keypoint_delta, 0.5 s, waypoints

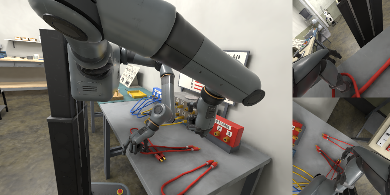R 180 221 474, -31 50 81, 18 87 -46, 30, tips 17 15 108, 27 78 109, 6 44 75, -13 40 67. L -9 445 559, 2 100 0, 90 -1 44, 53, tips 18 -6 123, 29 -106 121, 6 -44 75, -13 -40 67. Base. Camera 1279, 2 30 95, 100 -8 0

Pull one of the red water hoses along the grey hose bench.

R504501500501504498499496502t500500500i501500500m500500500r500500500 L512505507483502491508499504t499494501i497534497m500500498r500500498 B500500500
